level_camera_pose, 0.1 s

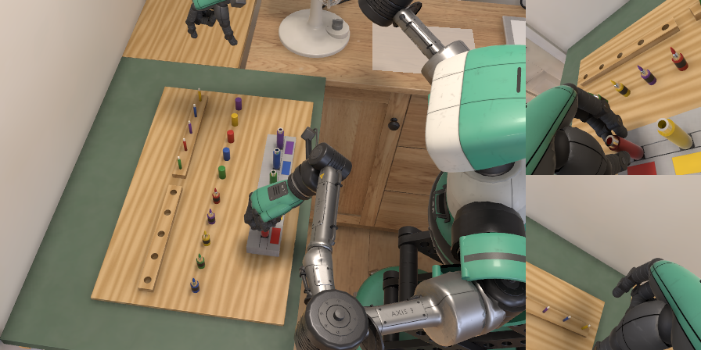R -109 819 988, -1 100 -1, -97 -1 25, 49, tips 15 1 126, 15 88 125, 6 44 74, -10 40 66, -21 39 60. L 3 1036 657, -7 100 -6, 99 8 13, 11, tips 15 -32 125, 24 -59 125, 6 -57 126, -11 -43 56, -22 -42 50. Base. Camera 1121, 0 80 60, 100 0 0
R473705497499600499403499525049t500500500i500500500m500500500r500500500l500500500 L501759414493600494599508513011t500500500i500500500m500500500r500500500l500500500 B500500500

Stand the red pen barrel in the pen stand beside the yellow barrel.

R467715491498600500402498521042t500501499i500488500 L501758414493600494599508513018t500504500i500495500m500495500
